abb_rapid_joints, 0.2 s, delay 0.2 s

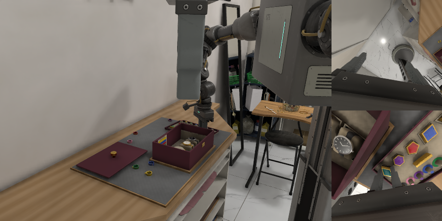R joints 71 61 -125 125 -49 -35 -59, 273 -375 38, 0 0 -100, 39 -92 0, 21. L joints -9 136 8 108 -68 41 123, 396 511 493, 0 0 -100, 0 -100 0, 110. Torso joints 871. Base. Camera 408 815 552, 3 -95 -32, -100 -4 2
T_ROB_R: MoveAbsJ [70.7,61.0,-124.5,125.5,-49.0,-35.3,-58.9], vmax, fine, tool0;
T_ROB_R: g_MoveTo 21.0;
T_ROB_L: MoveAbsJ [-9.1,136.1,7.6,107.8,-68.2,41.2,123.1], vmax, fine, tool0;
T_ROB_L: g_MoveTo 110.0;
Set_torso [871.2];
Set_base [0.0,0.0,0.0];

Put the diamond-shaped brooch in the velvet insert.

T_ROB_R: MoveAbsJ [69.5,60.7,-124.4,124.2,-47.7,-35.4,-60.1], vmax, fine, tool0;
T_ROB_R: g_MoveTo 0.0;
T_ROB_L: MoveAbsJ [-9.1,136.1,7.7,107.8,-68.2,41.2,123.1], vmax, fine, tool0;
Set_base [0.1,0.0,0.0];
